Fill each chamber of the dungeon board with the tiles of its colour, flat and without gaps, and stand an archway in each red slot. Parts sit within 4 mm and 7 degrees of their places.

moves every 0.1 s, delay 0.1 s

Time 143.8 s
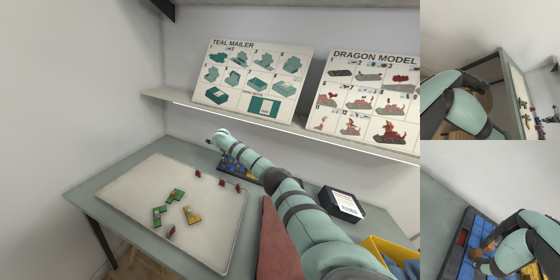C529 R535616409502600503564496576015t512520604i513559605m506537560e561574327 L430603198560485579565453441080t513510603i518411604m503410605e486586122 E467518

R476492476500496500500e507501499
R466496465499494500500m500500501
R456498457499492501500
R452499453499491501500
R451499451498491501500
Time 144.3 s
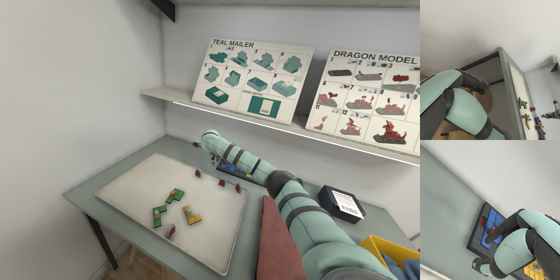C529 R517613392502600503555496583015t512520604i513559605m505536562e564576326 L430603198560485578565453441080t513510603i518411604m503410605e486586122 E467518

R451499451498492501500
R451499451498491500500
R451500451498491500500e474504501
R451502452499491501500
R456508457499492501500
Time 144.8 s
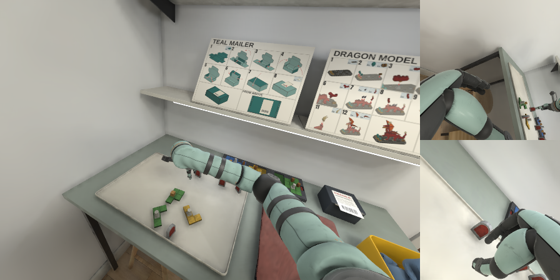C529 R491613366501600501540498591016t512520604i513559605m505536562e554580326 L430603198560485578565453441080t513510603i518411604m503410605e486585122 E467518

R463513463498493501500
R474513473499495501500
R485510483499497500500
R494504492
R499500498
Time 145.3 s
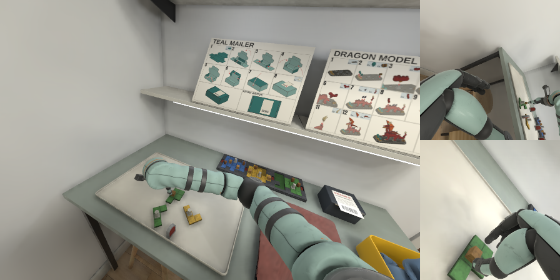C529 R475619351501600500531500595016t512520604i513559605m505536562e543584324 L430603198560485578565453441080t513510603i518411604m503410605e487585122 E467518

R500499499500500501500
hold
hold
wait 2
R502499500
hold
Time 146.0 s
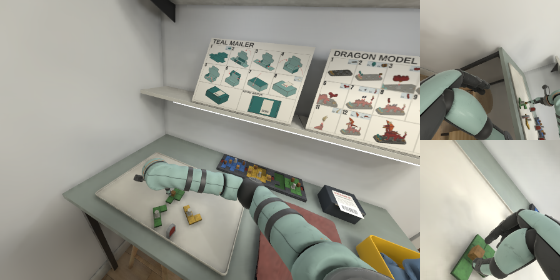C529 R475619351500600500531500595016t512520604i513559605m505536562e542584324 L430603198560485578565453441080t513510603i518411604m503410605e486585122 E467518

hold
hold
R501504500t501504500i500495500
R501509500
R501509500t500504500i500495500
R501507499t500504500i500495500
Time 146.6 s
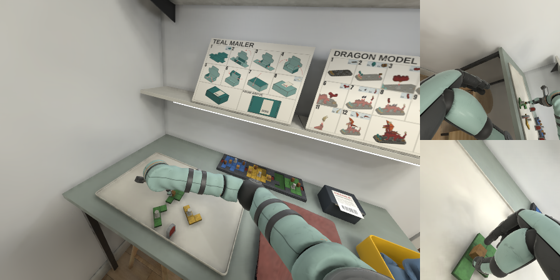C529 R475622351500600500531500595011t513522604i513556605m505536562e543586324 L430603198560485578565453441080t513510603i518411604m503410605e486585122 E467518

Ri500495500
R500500499t500503500i500494500
Rt500499500i500498499
R502497500t500504499i501495498
R508492502t501508498i502492497m500500498
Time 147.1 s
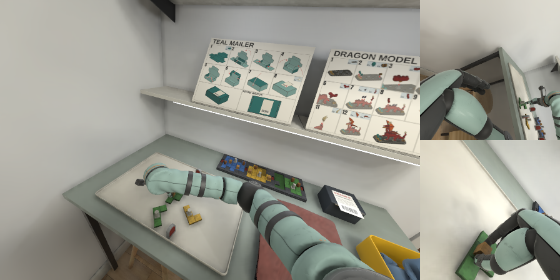C529 R475624351500600500531500595006t513525605i513551606m505537562e543587323 L430603198560485578565453441080t513510603i518411604m503410605e486585122 E467518

R516485504t501512497i502490497m500500497
R530474509500501500500t501511497i501491497
R543465514i501490497m500500497e539472510
R554465516e550468506
R561469518499501500500m500500497e555475498
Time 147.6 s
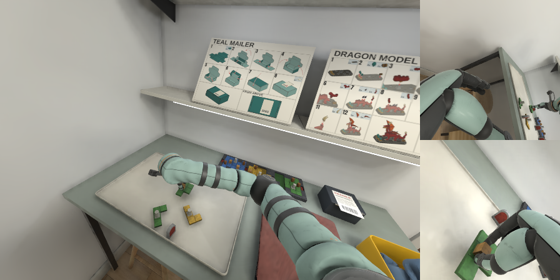C529 R488614355500600500532500595005t513526604i513550605m505537559e555580326 L430603198560485578565453441080t513510603i518411604m503410605e487585122 E467518

R563479520e555485491
R564491520500501499500e553491485
R563497520500502499500m500500498e550494481
R562498520e546494478
R563500520e543490476
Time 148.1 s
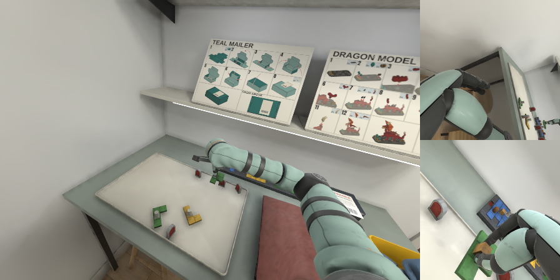C529 R522606366499600499534501594005t513526604i513550605m505537556e585571321 L430603198560485578565453441080t513510603i518411604m503410605e486586122 E467518

R563501519500501500500m500500498e539484475
R562503519
R562505519500501499500
R562505519
R562505519500501500500
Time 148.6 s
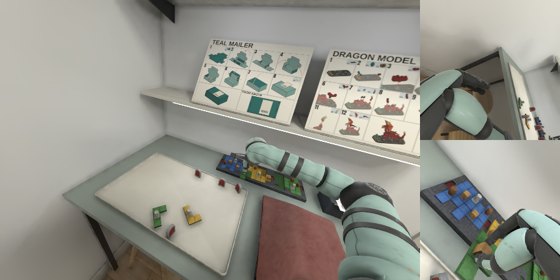C529 R557608378499600498535502594005t513526604i513550605m505537553e606563307 L430603198560485578566453441080t513510603i518411604m503410605e486586122 E467518

R561505519500502500500e513493485
R561505519e509501489
R560506518e506506493
R557506517
R546505514501501499500
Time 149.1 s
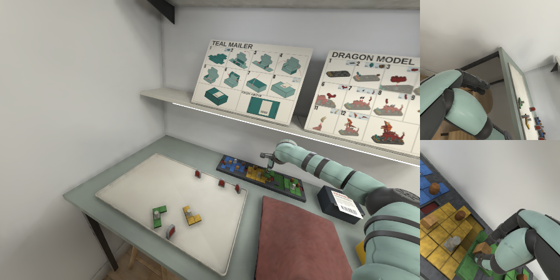C529 R592612389499600498536502593005t513526604i513550605m505537553e612560300 L430603198560485579566453441080t513510603i518411604m503410605e485586122 E467518

R533505510
R518506505500501500500
R506506501
R501505499
R500506499
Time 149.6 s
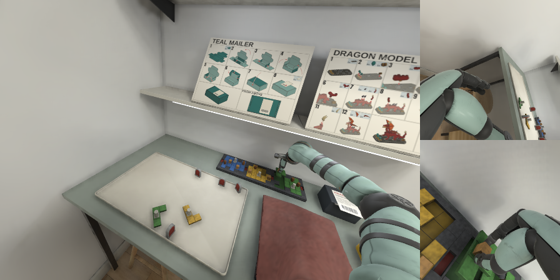C529 R608615394499600498538502593005t513526604i513550605m505537553e611564300 L430602198560485579566453441080t513510603i518411604m503410605e486585122 E467518

R499506499
R499504499
R499502499
R499501498
hold
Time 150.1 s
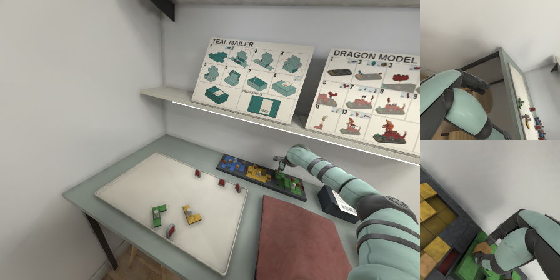C529 R608619394499600498538502593005t513526604i513550605m505537553e611567300 L430602198560485578566453441080t513510603i518411604m503410605e486585122 E467518

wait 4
R499497499
hold
hold
hold
R499498498498501493500
R498499498497501488500
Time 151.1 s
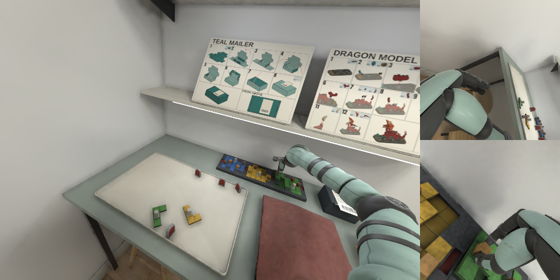C529 R608619394501600497538502592005t513526604i513550605m505537553e611567300 L430602198560485578566453441080t513510603i518411604m503410605e486585122 E467518

R498499499498500491500
R499501499
R500501499
R500501498
R500500499502500501500
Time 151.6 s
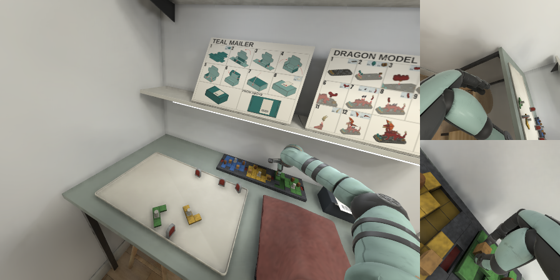C529 R608621394511599495538500592005t513526604i513550605m505537553e609567302 L430602198560485578566453441080t513510603i518411604m503410605e486585122 E467518

R499500500503500502500
R499500499502501501500
R500500498501501500500
hold
hold
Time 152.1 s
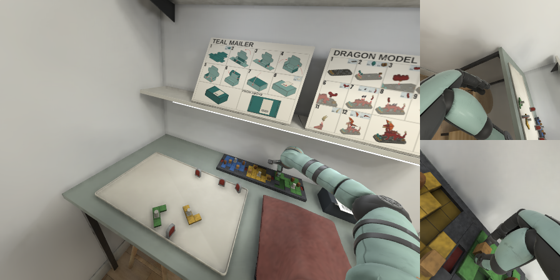C529 R608622394510599498539498592005t513526604i513550605m505537553e610568301 L430602198560485579566453441080t513510603i518411604m503410605e486585122 E467518

hold
R500499499t501505499i501495499
R499500499500500499500t501500500i500499500
Rt500499500i500501500
Rt500498500i500501500
R500498499t500498500i500502500
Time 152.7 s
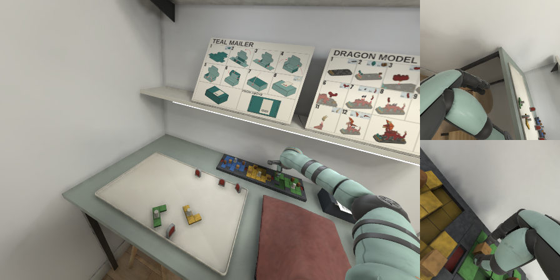C529 R608623394511599497539498592007t513524604i513552606m505537553e610568301 L430602198560485579566453441080t513510603i518411604m503410605e486585122 E467518

Rt500497500i500503500
R500496499t500495500i500506500m500500503
R500494499t500497500
R500494499i499504500m500500505
R499495499m500500505
R499494498m500500505
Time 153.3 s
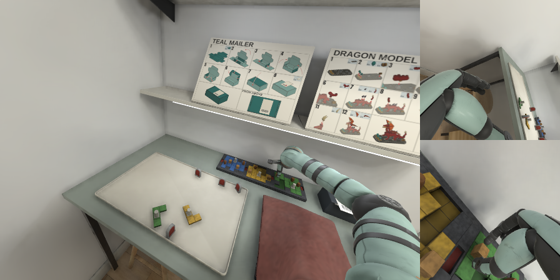C529 R608621394511599498539498592015t513520604i513558606m505537557e610568302 L430602198560485578566453441080t513510603i518411604m503410605e486585122 E467518

R500493498m500500502
R500492499m500500502
R499492499m500500502
R496492497500498500500
R492492494500494500500
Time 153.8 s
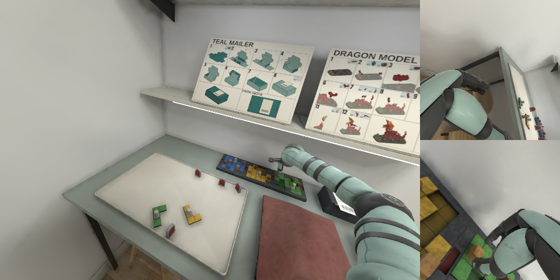C529 R608619394511599498539498592015t513520604i513559606m505536562e610566301 L430602198560485579566453441080t513510603i518411604m503410605e486585122 E467518

R484492489501488501500
R474492484500481501500
R465492479500474501500
R460492476500469501500
R457492475499467502500
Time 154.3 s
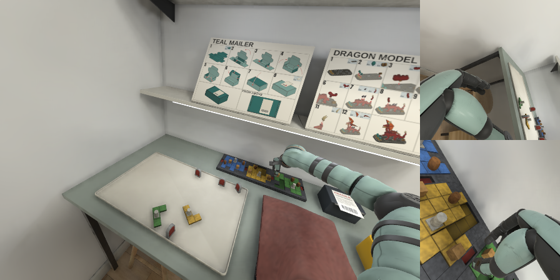C529 R596615388510599501511498599015t513520604i513559606m505536562e615559296 L430602198560485578566453441080t513510603i518411604m503410605e486585122 E467518

R457492475499467502500
R457493475499468502500
R457492475499468502500
R457492475499467502500
R457492475499466501500
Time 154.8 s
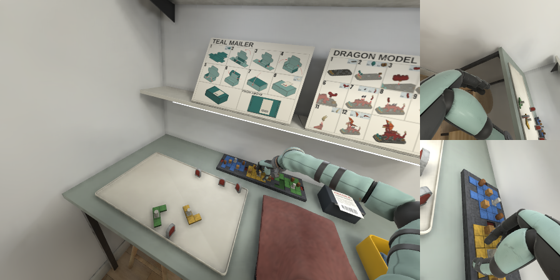C529 R573612375506600505451499587015t513520604i513559606m505536562e619559290 L430602198560485578566453441080t513510603i518411604m503410605e486585122 E467518

R457492475499467501500
R457492475498467501500e492512511
R457492475498467501500e489511515
R456492475498467501500
R456493475498467501500
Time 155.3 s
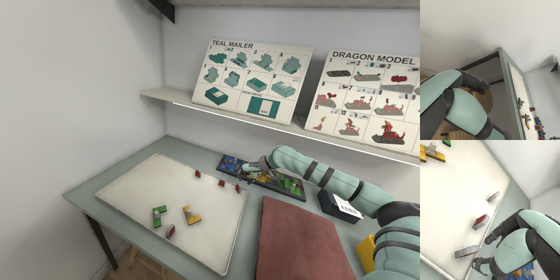C529 R549610362502600505409500542015t513520604i513559606m505536562e615564295 L430603198560485579566453441080t513510603i518411604m503410605e486586122 E467518

R456492476499467501500
R457492476499467501500
R457492475498467501500
R456494475498467500500
R456498475499467500500
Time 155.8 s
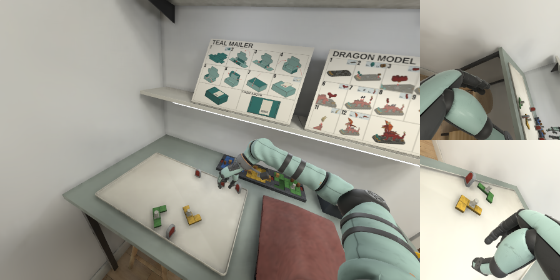C529 R525606348499600503402499481015t513520604i513559606m505536562e603570308 L430603198560485579566453441080t513510603i518411604m503410605e486586122 E467518

R457504475499467500500
R458511476499468499500
R462519478499472499500
R467523481499476500500
R477518486500483500500
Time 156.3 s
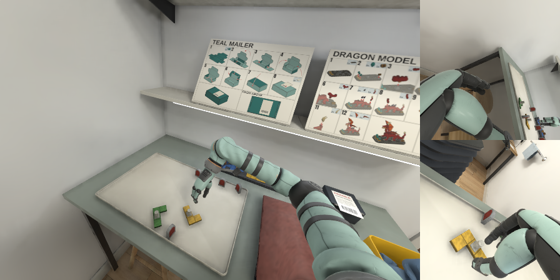C529 R502612335500600500431500428015t513520604i513559606m505536562e579580321 L430603198560485579566453441080t513510603i518411604m503410605e486586122 E467518

R487511491500490500500
R495504495
R499500498500499500500
hold
hold
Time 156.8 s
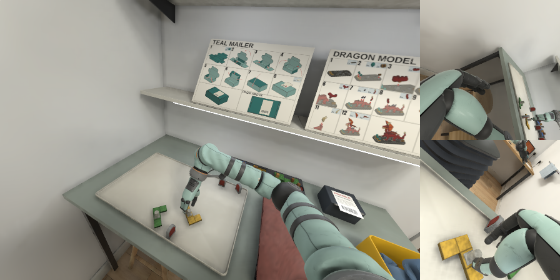C529 R495618331500600499445500416015t513520604i513559606m505536562e570584323 L430603198560485579566453441080t513510603i518411604m503410605e486586122 E467518

hold
hold
hold
R501499500
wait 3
R501505499501500501500t500505500i500493500
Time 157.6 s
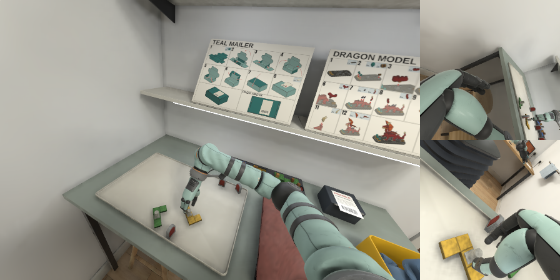C529 R495618331500600499445499416015t513520604i513559606m505536562e570584323 L430603198560485579565453441080t513510603i518411604m503410605e486586122 E467518

R501512499
R500512499t500505500i501492499
R500509499t500504500i501492499
R500504499t500504500
Rt500501500i500498500
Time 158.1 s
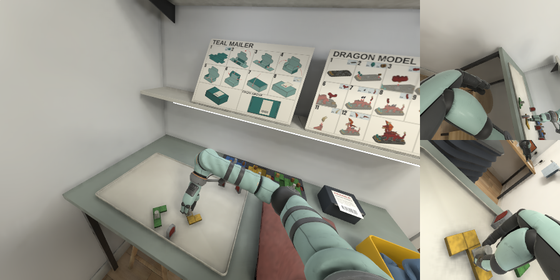C529 R495624331499600500445500416005t513526605i513550605m505537562e570587321 L430603198560485579565453441080t513510603i518411604m503410605e486586122 E467518

Rt500504499i500497499m500500499
Rt500506498i501496498m500500497
Rt500507498i501494498
R501498500500501500500m500500497
R504492502500504500500m500500497
R508484504500509500500
R515474509500517500500e521489498
